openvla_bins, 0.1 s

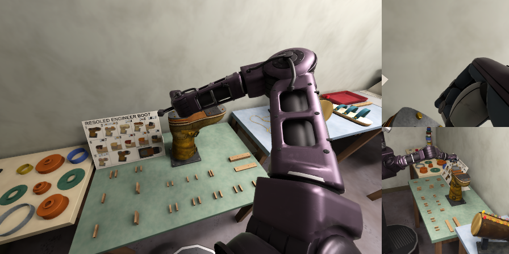R -77 -102 590, -13 31 94, -22 -94 27, 0, tips 18 37 67, 15 37 104, 5 37 63, -9 34 56, -19 32 50. Base. Camera 681, 0 -76 -65

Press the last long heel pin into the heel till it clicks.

137 123 115 129 128 128 0 128 128 128 128 128 128 128 128 128 128 128 128 128 128 128 128 128 128
